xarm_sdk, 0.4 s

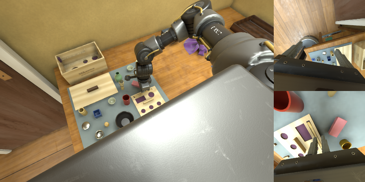R 416 -249 50, 0 0 -100, 97 -25 0, 14. L 411 371 318, 0 0 -100, 84 -54 0, 110. Base. Head -30 62. Camera 106 -32 739, 41 -23 -88, -50 -87 0
right.set_servo_cartesian([415.6, -249.0, 49.6, -179.8, -0.1, 75.5])
right.set_gripper_position(107)
left.set_servo_cartesian([411.0, 371.0, 317.8, -180.0, 0.1, 57.2])
left.set_gripper_position(850)
base.move(0.0, 0.0, 0.0)
head.move(-29.9, 62.0)

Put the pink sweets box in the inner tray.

right.set_servo_cartesian([431.4, -248.4, 54.7, -179.7, -0.1, 58.5])
left.set_servo_cartesian([410.9, 370.9, 317.9, -180.0, 0.1, 57.2])
